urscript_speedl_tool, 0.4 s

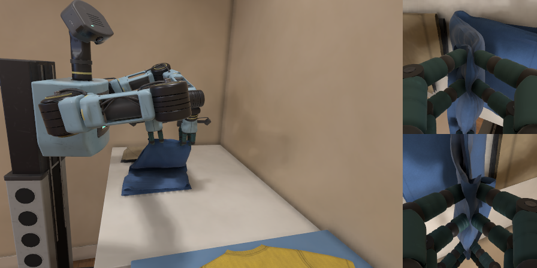R -165 301 975, 8 89 46, -25 -42 87, 3, tips 18 -9 128, 19 10 129, -19 8 128, -19 -7 128. L -48 310 1008, -12 91 40, 25 42 -87, 3, tips 18 10 128, 19 -9 129, -19 -9 129, -19 8 128. Base. Camera 492, 2 26 97, 100 -7 0

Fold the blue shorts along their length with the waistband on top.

speedl(in_tool([0.001, -0.016, 0.004, 0.00, 0.00, 0.00]), a=5) # right
rq_move(255) # right
set_thumb([0.000, 0.000, 0.000]) # right
set_index([0.000, 0.000, 0.000]) # right
set_middle([0.000, 0.000, 0.000]) # right
set_ring([0.000, 0.000, 0.000]) # right
speedl(in_tool([0.001, 0.014, 0.005, 0.00, 0.00, 0.00]), a=5) # left
rq_move(255) # left
set_thumb([0.000, 0.000, 0.000]) # left
set_index([0.000, 0.000, 0.000]) # left
set_middle([0.000, 0.000, 0.000]) # left
set_ring([0.000, 0.000, 0.000]) # left
set_base([0.000, 0.000, 0.000])
